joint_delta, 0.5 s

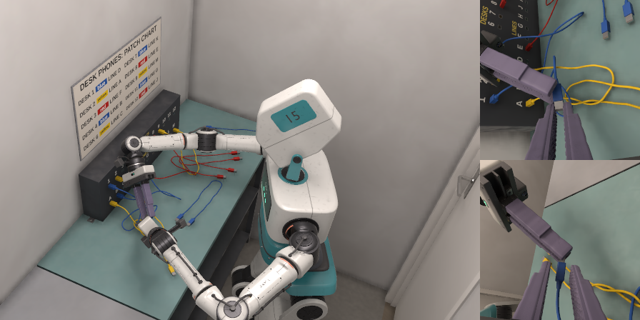R joints 77 18 -59 49 117 -93 -18, 544 -13 119, -29 76 -59, 65 -29 -70, 28. L joints 80 46 -80 100 104 -41 -85, 550 26 111, 30 -77 -57, -64 28 -72, 11. Torso joints 305. Camera 435 1189 1472, -11 -74 -66, -99 5 12

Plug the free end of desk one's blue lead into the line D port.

R514593465790342629570500 L582360490277614227556489
